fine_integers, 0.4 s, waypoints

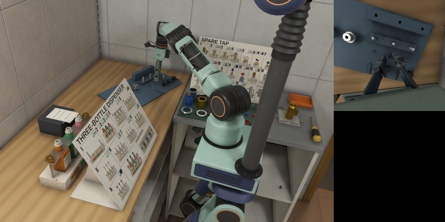R 476 -532 900, 8 1 -100, 17 -99 0, 22. Base. Camera -11 902 1722, 23 -79 -57, -95 -32 7
47635,-53227,90013,-31258,-2613,-1225,2221,0,0,0

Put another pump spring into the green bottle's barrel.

47603,-53212,90031,-31201,-2664,-1262,26,7,-9,3
